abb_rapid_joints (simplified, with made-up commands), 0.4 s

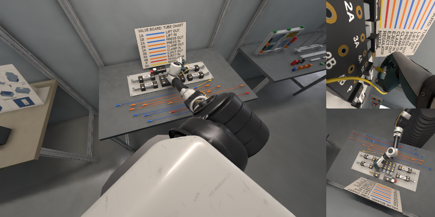R joints 18 34 52 -35 -46 17, 439 -697 87, -29 -78 -55, 94 -35 1, 1, tips 18 35 105, 19 57 107, 6 44 63, -10 42 56, -22 42 51. Torso joints 429. Base. Head -45 60. Camera 40 -53 695, 35 -35 -87, -71 -71 0
MoveAbsJ [18.4,34.0,51.8,-34.8,-45.7,17.2], v10, fine, tool0;
g_MoveTo 0.7;
Set_thumb [18.0,35.1,105.5];
Set_index [18.6,57.4,107.3];
Set_middle [6.1,44.2,62.8];
Set_ring [-10.3,42.0,56.4];
Set_little [-21.8,41.6,51.1];
Set_torso [428.8];
Set_base [0.0,0.0,0.0];
Set_head [-44.9,60.0];

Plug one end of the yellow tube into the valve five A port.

MoveAbsJ [18.2,32.5,50.4,-40.3,-46.8,18.9], v60, fine, tool0;
g_MoveTo 0.3;
Set_thumb [19.8,47.5,99.2];
Set_index [21.2,44.8,100.3];
Set_middle [6.0,44.3,62.7];
Set_ring [-10.5,42.2,56.3];
Set_little [-21.4,41.6,51.1];
Set_base [-0.1,-0.1,0.0];
